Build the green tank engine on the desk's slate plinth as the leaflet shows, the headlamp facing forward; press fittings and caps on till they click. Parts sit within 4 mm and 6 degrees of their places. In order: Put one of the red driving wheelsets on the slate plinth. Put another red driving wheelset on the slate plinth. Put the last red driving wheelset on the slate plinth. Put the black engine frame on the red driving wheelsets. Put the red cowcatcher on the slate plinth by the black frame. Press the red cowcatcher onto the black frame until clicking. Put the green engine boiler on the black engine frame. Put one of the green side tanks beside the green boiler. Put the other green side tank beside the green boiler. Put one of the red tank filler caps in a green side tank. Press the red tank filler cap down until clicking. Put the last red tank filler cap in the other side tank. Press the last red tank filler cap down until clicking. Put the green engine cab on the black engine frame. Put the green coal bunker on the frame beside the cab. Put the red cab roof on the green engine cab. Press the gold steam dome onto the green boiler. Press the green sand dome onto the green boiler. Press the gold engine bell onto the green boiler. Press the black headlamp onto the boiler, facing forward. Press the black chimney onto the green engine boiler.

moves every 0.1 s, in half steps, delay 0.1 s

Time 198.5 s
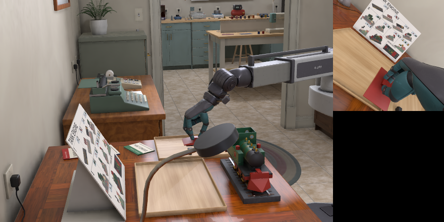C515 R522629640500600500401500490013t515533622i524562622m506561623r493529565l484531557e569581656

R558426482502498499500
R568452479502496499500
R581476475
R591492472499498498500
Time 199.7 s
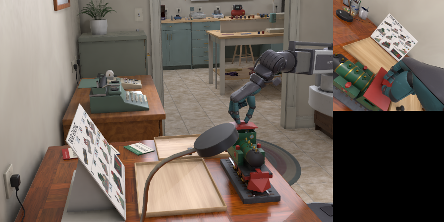C515 R561614630499600500401499486013t515533622i524562622m506561623r493529565l484531557e604569651

hold
R499504498
hold
R499506498498502501500
R499510498
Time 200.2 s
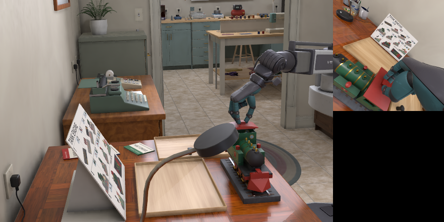C515 R561614630500600500401500486013t515533622i524562622m506561623r493529565l484531557e604569651

R499514498
R498516496
R498516496
R499514498
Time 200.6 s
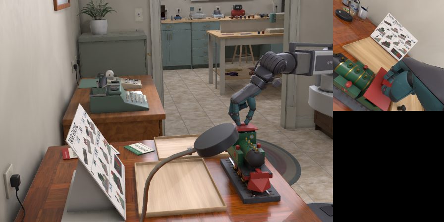C515 R561616630499600500401499486013t515533622i524562622m506561623r493529565l484531557e605571651

R499512498
R499512498
hold
hold
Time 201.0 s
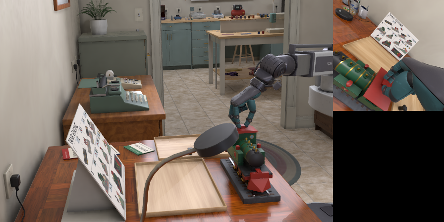C515 R561618630499600500401499486013t515533622i524562622m506561623r493529565l484531557e605573651

Rt500507498i499497499m500496498
Rt499500500i500499500m500499500r500500501
Rt500499500i500501500m500501500r500500501
Rt500499500r500500499
Rt500499500i500501500m500501500r500500499
Rt500499500i500501500m500502500
Rt500494500i500505500m500506500r499500500l500500501
Rt500489500i500509500m500511499r499500503l499500505
